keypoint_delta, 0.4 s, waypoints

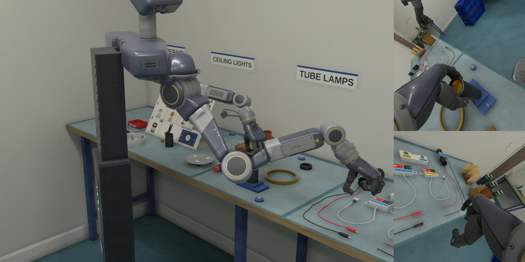R 514 664 1377, 0 100 1, 100 0 -8, 34, tips 15 13 111, 15 81 112, 7 43 74, -10 40 66, -21 39 59. L 226 720 1862, 2 100 1, -42 0 91, 48, tips 15 -16 124, 24 -78 125, 6 -79 126, -10 -41 58, -22 -40 51. Base. Camera 858, 0 31 95, 100 0 0

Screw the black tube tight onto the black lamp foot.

R500501500496499500505499500t500500500i500500500m500500500r500500499l500500500 L501500498461501472534500530t500500500i500500500m501501500r500500502l501500501 B500500500
